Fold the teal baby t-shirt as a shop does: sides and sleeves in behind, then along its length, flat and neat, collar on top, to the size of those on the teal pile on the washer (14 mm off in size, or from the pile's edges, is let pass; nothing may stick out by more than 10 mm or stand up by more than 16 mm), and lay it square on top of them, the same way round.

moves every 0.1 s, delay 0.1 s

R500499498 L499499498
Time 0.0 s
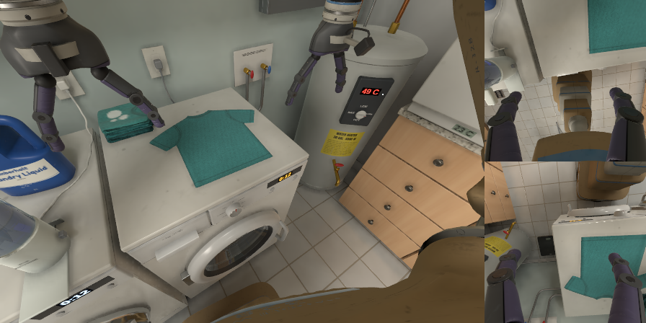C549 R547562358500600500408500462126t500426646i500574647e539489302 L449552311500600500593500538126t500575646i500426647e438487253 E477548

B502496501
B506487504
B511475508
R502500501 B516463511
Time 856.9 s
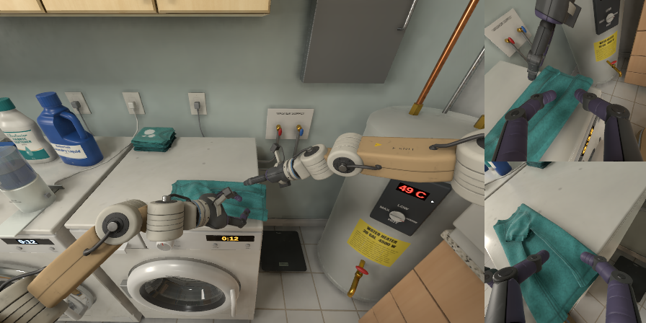C537 R512611371439565545575531559044t500469646i500530646e591543301 L502609344560552561552533421023t500521646i500481646e415597275 E497536

R497507499t500505500i500495500 L504505496498488502500t500495499i500507498
R497507499501500500500t500505500i500496500 L504505496498488502500t500501500i500498501
R497507499t500501500i500498500 L505504497498488502500t500495498i500507498
R498506499t500507498i500490497 L505505497498488503500t500499501i500499502
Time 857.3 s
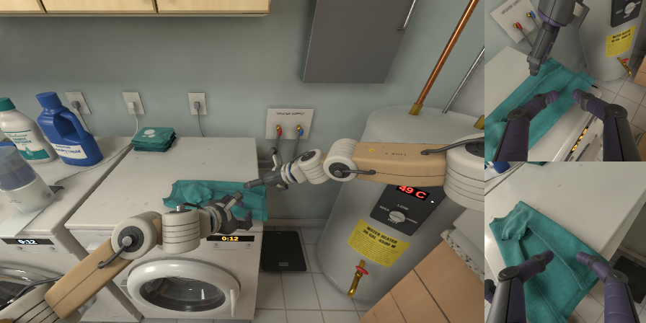C537 R511614371439565545575530559031t500476646i500523646e589546301 L504612343547556568564532430018t500518645i500484645e420599274 E497536

R499506499t500502500i500498500 L504506497498489502500t500495499i500507498
R499507499t500506499i500493499 L503509500499493501500t500502501i500497501e503493508
R498507499t500499501i500501501 L503511503500497501500t500502501i500498501e499491509
R498507499t500503499i500495499 L501510506t500502501e498493506
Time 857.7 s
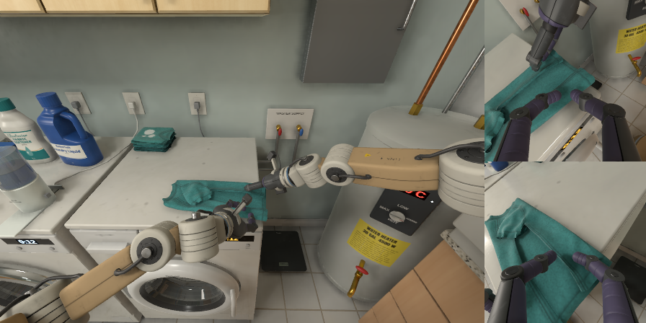C537 R510617371439565545575530559020t500480645i500517645e589547301 L505615343539558572570532436014t500516645i500486645e422598275 E497536

R499506499t500498501i500504502 L500506505500500500500e500496503
R500504498 L500503505
L500502506
L500500506
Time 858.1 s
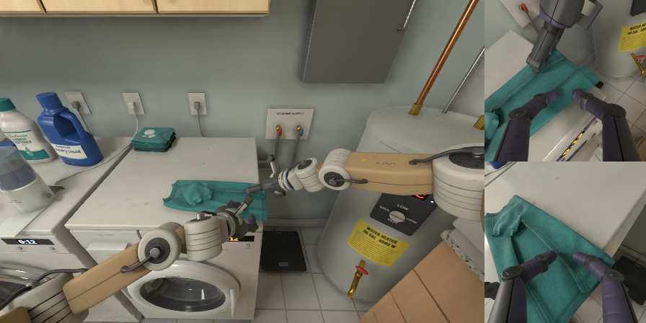C537 R510620371439565545575530559024t500479646i500519646e588549301 L505619346538558572571532437017t500518646i500483646e422596277 E497536

R500498499i500502500 L500499506
L500499506
Ri500502500 L500499506
L499498505
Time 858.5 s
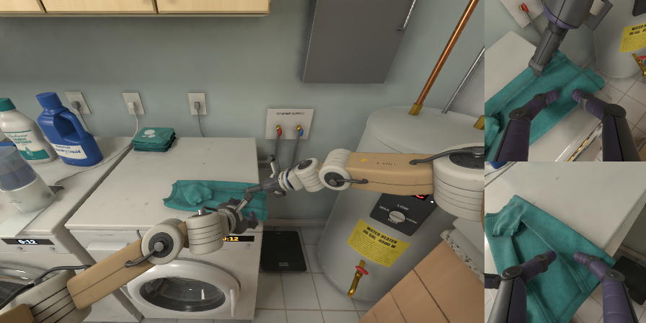C537 R510620371439565545575530559025t500479646i500520646e588549301 L506619349538558572570532437017t500518646i500483646e423595278 E497536

L500498504
L500499502
hold
L499498499
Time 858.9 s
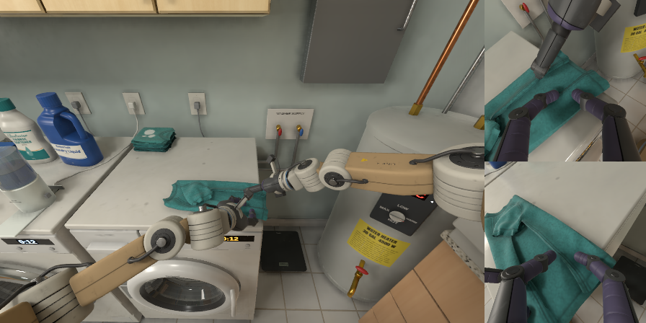C537 R510620371439565545575530559025t500479646i500521646e588549301 L506619351538558572570532437017t500518646i500483646e424595278 E497536

Ri500502500
hold
hold
Ri500501501
R500499498
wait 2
R500499499
hold
Ri500501500 L500500500
R499499499500501500500i500501500 L500501500
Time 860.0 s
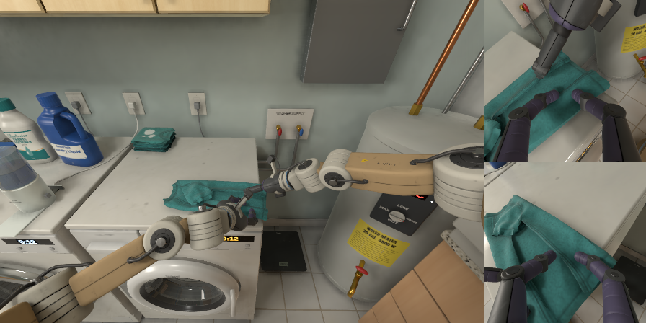C537 R510620371439565545575530559026t500479646i500521647e588550301 L506619351538558572570532437017t500518646i500483646e424595278 E497536

Ri500501500 L501502500500500499500
L501502500
R501498499 L501501500
R502498499i500501500 L503500500
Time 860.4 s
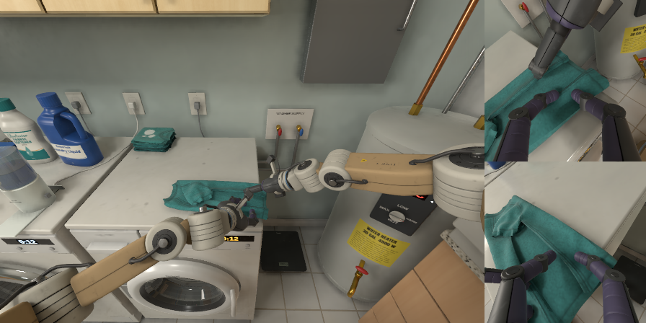C537 R510620371439565546576530558026t500479646i500521647e588550302 L506620351539558572571531437016t500517646i500483646e424595279 E497536

R503498500 L504500500
R504499500i500500501 L505499499t500502501
R504499499 L504499499
R503499498 L504499499t500503501
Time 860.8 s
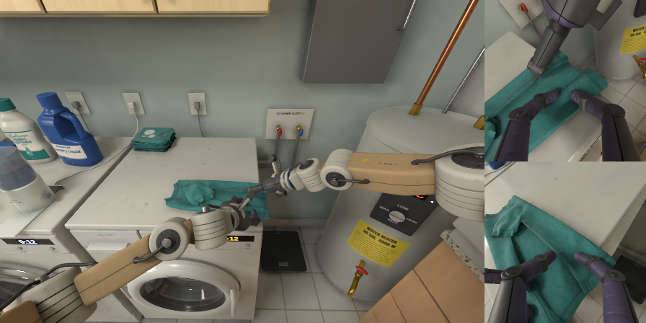C537 R512620372439565546576530558025t500479646i500520647e589550301 L508620351539558572571531437016t500516645i500483646e425595279 E497536

R502496498t500499500i500502500 L503497499t500505501i500498500
R501492499 L501493499t500506501
R500489499t500498500i500504499 L499489499t500507501i500497500
R499489498i500502500 L498488499
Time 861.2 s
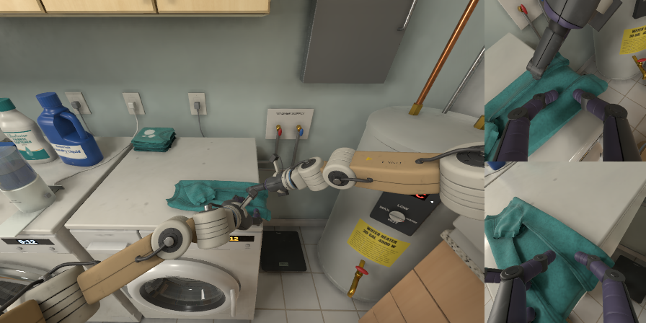C537 R513618371439565546576530558028t500478646i500522647e590548301 L509618351539558572571531437023t500522646i500481646e426595279 E497536

R500490497499502503500t500497500i500502500 L500489498501500502500t500502500i500497500
R501490498498504508500t500498500 L501490497503501506500t500500499
R504491498496506512500t500497500i500502500 L503491495505502509500t500501499i500496500
R507493498496507513500i500502500 L504491493505502509500t500501500i500497500
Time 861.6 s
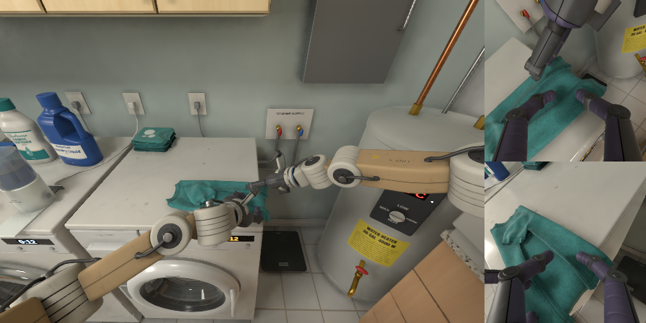C537 R513615371436560547575539553033t500475646i500524647e594549300 L509615351536558573567539437028t500523646i500478646e428593281 E497536

R508492498496507514500t500497500i500503500 L506491491505502509500t500503500i500496500
R509493497496507514500 L507492490505501509500
R510494497496507514500t500497500i500503500 L507493490505501510500t500503500i500497500
R510495497497507513500 L508494489505501510500
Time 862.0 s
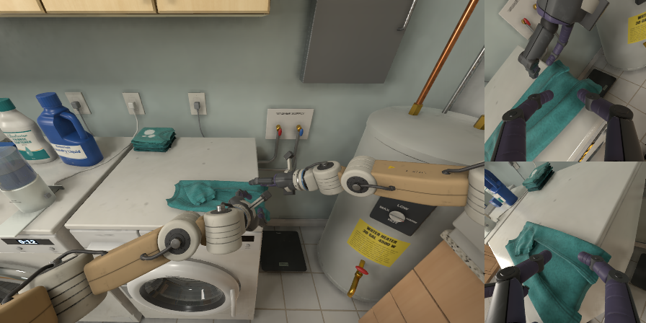C537 R516612370430551550572554544038t500472646i500527647e600553297 L511612348530557577561550439034t500526646i500475647e429590283 E497536

R510496497497507513500t500498500i500503500 L508495489505502509500t500503500i500497500
R510497498496507514500 L507496490506502509500i500497500
R509499498496507514500t500498500i500503500 L506498490505502509500t500503500i500497500
R508499498497506513500 L506500490505501509500
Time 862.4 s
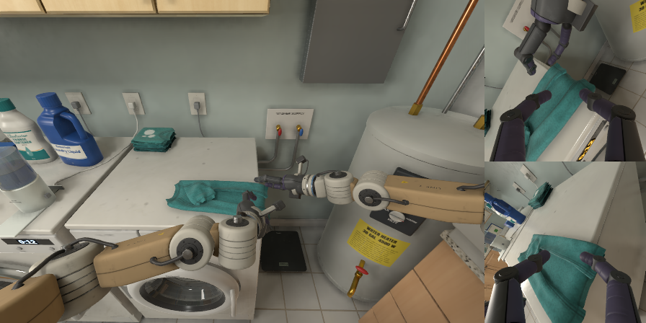C537 R521611370427539556562571532044t500469646i500530647e607560292 L515611343524554581550564442042t500530646i500471647e434585287 E497536

R508501498497506512500t500498500i500502500 L506503490504501509500t500502500i500498500
R509502499497506512500 L507504491504501509500
R509504499497506512500t500498500i500502500 L506506491504501508500t500502500i500498500
R508504500497507512500 L506507491505502508500
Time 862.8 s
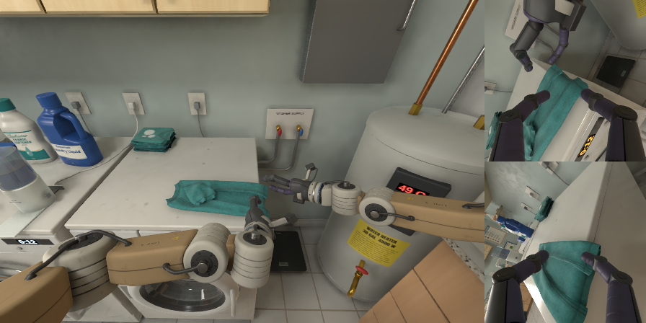C537 R524612370426530560553581525048t500467646i500532647e609565289 L517612340519551584542573446045t500531646i500470647e437582288 E497536

R507505499497507512500t500498500i500502500 L504509492505502509500t500502500i500498500
R506505499497506512500i500502500 L503508495504501509500
R504507499497506511500t500498500 L502509497503501506500
R501507499497505510500 L500510499502501504500i500499500
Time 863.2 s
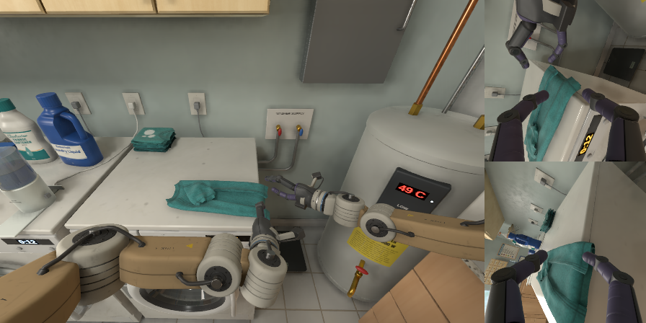C537 R528614370427520566540590516052t500465646i500534647e610572286 L519616338515548587531581450049t500533646i500468647e442579289 E497536

R499509499498504508500 L499510501
R499512500499504506500i500501500 L499511502500500501500
R499513499499503505500 L499510503501500501500
R499513499499502505500 L499507504501500502500
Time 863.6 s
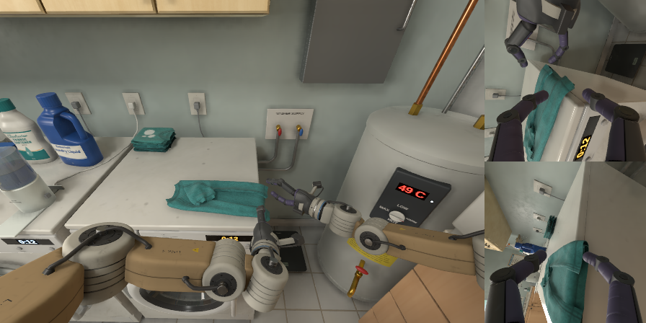C537 R528620371430514570530595511054t500464646i500535647e607580283 L519622339514546587529583452049t500533646i500467647e445578289 E497536

R498510499499502504500 L499504505
R498505499499502503500 L498501507
R495502499 L498499509
R491500499 L498499511
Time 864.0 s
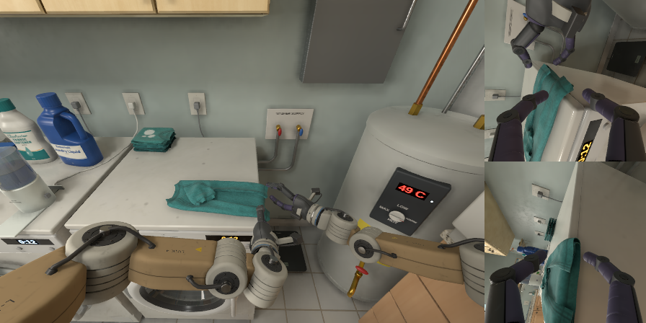C537 R527623371430512571525596509054t500464646i500535647e604584283 L519623343513546588527583452049t500533646i500467647e446577289 E497536

R488499500500501500500 L498499512e502494503
R485498500 L497498514
R487498499 L498498512
R493498499
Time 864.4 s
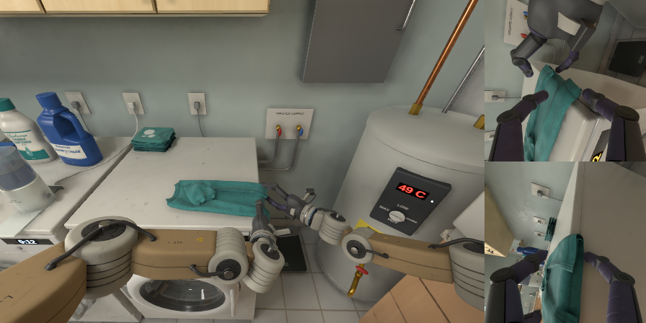C537 R522623371431512571525596509054t500464646i500535647e601585284 L519623348514546588527583452049t500533646i500467647e446575290 E497536

L499498500
hold
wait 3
R500501499 L498498499t500498500i500503500
R500503500500499500500 L496497499t500493499i500510498
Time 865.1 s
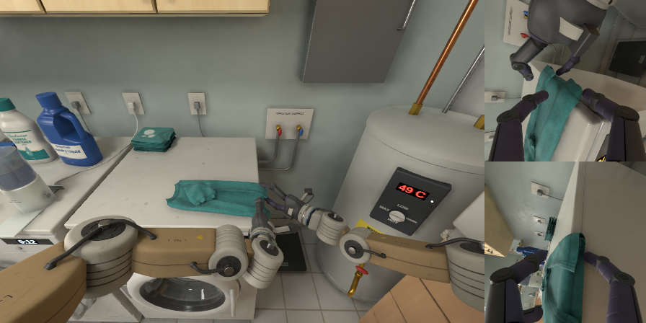C537 R522623371431512571525596509054t500464646i500535647e600585284 L519623349514546588527583452049t500533646i500467647e446575290 E497536

R499503500 L497496500501501500500t500497500i500504500
R499502501 L498496500t500491498i500512497
L500496499t500498500i500502500
R499499500 L500496499t500493499i500511498
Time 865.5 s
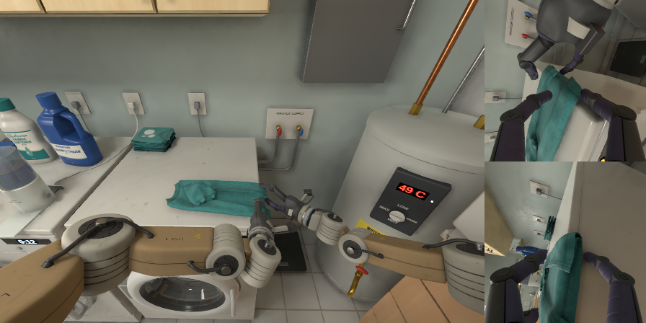C537 R522625372430512571525596509054t500464646i500535647e599586284 L518622349514546588527584452032t500526645i500477645e445575291 E497536

R498499501 L500495499t500500501i500500501
R497499501 L500495499t500494499i500509498
R496498501 L501496499t500498501i500498502
R495498501 L501497499t500497500i500504500
